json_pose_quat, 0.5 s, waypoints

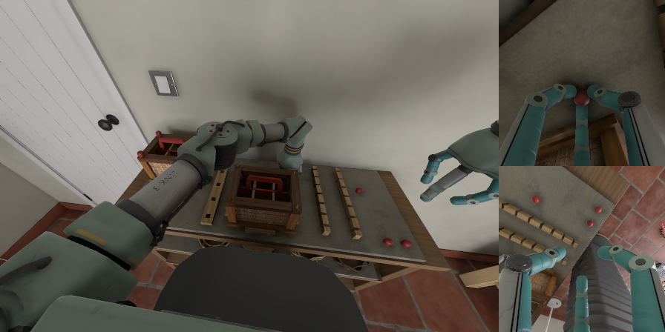R 376 -377 264, 0 0 -100, -100 -2 0, 51, tips 0 -34 147, 29 17 147, -29 17 147. L 577 -83 31, -1 0 -100, 1 -100 0, 20, tips 0 18 147, 15 -9 147, -17 -10 147. Base. Camera 106 7 568, 69 9 -72, 13 -99 0
{"right": {"position": [0.376, -0.377, 0.264], "rotation": [0.002, -0.714, 0.700, 0.000], "gripper": 0.051, "thumb": [0.000, -0.034, 0.147], "index": [0.029, 0.017, 0.147], "middle": [-0.029, 0.017, 0.147]}, "left": {"position": [0.577, -0.083, 0.031], "rotation": [0.002, -1.000, -0.003, 0.003], "gripper": 0.020, "thumb": [0.000, 0.018, 0.147], "index": [0.015, -0.009, 0.147], "middle": [-0.017, -0.010, 0.147]}, "base": [0.000, 0.000, 0.000]}

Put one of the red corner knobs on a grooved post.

{"right": {"position": [0.377, -0.377, 0.264], "rotation": [0.001, -0.714, 0.700, -0.001], "gripper": 0.052, "middle": [-0.028, 0.016, 0.146]}, "left": {"gripper": 0.001, "thumb": [0.000, 0.007, 0.141], "index": [0.000, 0.000, 0.139], "middle": [-0.002, -0.001, 0.139]}}
